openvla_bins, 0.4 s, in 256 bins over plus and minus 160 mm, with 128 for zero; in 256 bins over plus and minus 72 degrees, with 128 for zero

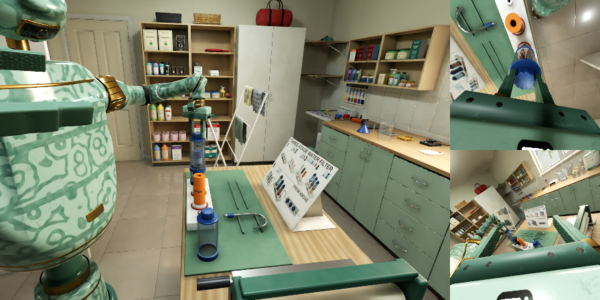R -174 -66 238, 62 -18 76, 70 55 -45, 110. L -118 -66 1015, -2 94 35, -92 -15 35, 38. Base. Camera 608, 2 -94 -33

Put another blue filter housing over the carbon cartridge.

128 128 128 128 128 128 255 126 184 148 128 129 128 70 128 128 128
